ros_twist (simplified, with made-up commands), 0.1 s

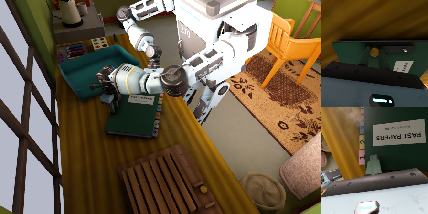R 302 5 55, 22 53 -82, 92 -40 -1, 0. L 556 57 66, 0 -1 -100, -72 -69 1, 25. Base. Camera 664 774 813, -32 -61 -73, -90 44 2

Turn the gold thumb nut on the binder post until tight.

right_twist: {linear: {x: 0.000, y: 0.000, z: 0.000}, angular: {x: 0.00, y: 0.00, z: 0.00}}
right_gripper: {position: 0.000}
left_twist: {linear: {x: 0.000, y: 0.000, z: 0.000}, angular: {x: 0.00, y: -0.04, z: -2.01}}
left_gripper: {position: 0.000}
cmd_vel: {linear: {x: 0.000, y: 0.000}, angular: {z: 0.00}}
